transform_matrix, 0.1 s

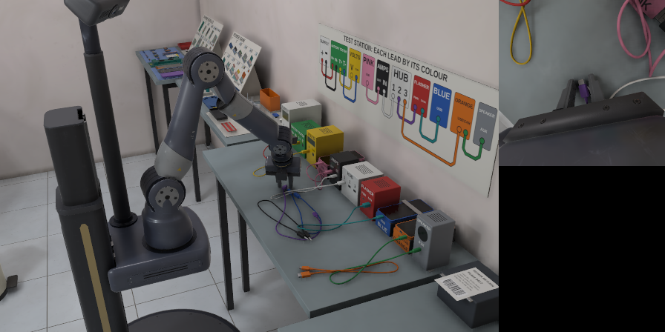R 478 96 815, 21 36 -91, 87 -50 0, 27. Base. Camera -89 -1303 1638, 27 85 -45, 95 -32 -4
matrix: 0.451 0.868 0.209 0.478 0.787 -0.497 0.364 0.096 0.420 0.001 -0.907 0.815; gripper: 0.027
base: 0.000 0.000 0.000

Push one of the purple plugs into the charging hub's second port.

matrix: 0.454 0.868 0.204 0.478 0.785 -0.497 0.370 0.096 0.422 -0.008 -0.906 0.813; gripper: 0.000
